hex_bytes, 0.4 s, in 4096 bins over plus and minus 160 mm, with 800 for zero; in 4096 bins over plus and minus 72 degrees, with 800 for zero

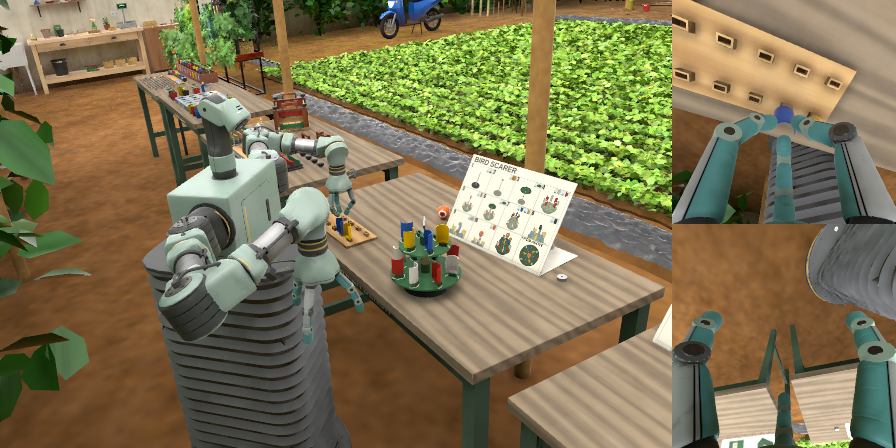R -89 665 998, 1 100 0, 30 0 95, 142, tips 0 -82 147, 71 41 147, -71 41 147. L -55 837 1911, 0 100 0, 98 0 -22, 20, tips 0 18 147, 16 -9 147, -15 -9 146. Base. Camera 942, -4 42 91, 100 9 0

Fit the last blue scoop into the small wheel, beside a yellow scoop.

80080080080080080000080080080080080080080080080080B7F78608027FB803DC1800800800800800800800800800800800800
